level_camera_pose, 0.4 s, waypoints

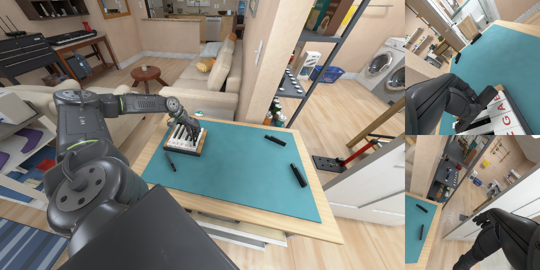R 473 21 120, 0 100 0, 67 0 75, 81, tips 13 -10 103, 18 89 104, 3 90 105, -11 90 102, -24 88 86. L -47 507 487, -1 100 -1, -100 -1 -2, 7, tips 13 -29 105, 17 -48 106, 3 -47 105, -10 -45 103, -23 -43 92. Base. Head 42 46. Camera 1434, 0 72 69, 100 0 0
R618505280500600500567500575081t500500500i500500500m500500500r500500500l500500500 L488627372499600499400499498007t500500500i500500500m500500500r500500500l500500500 B500500500 E500500

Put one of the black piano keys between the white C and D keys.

L465628389499600500404499527000t498487496i500508498m500503499r500503499
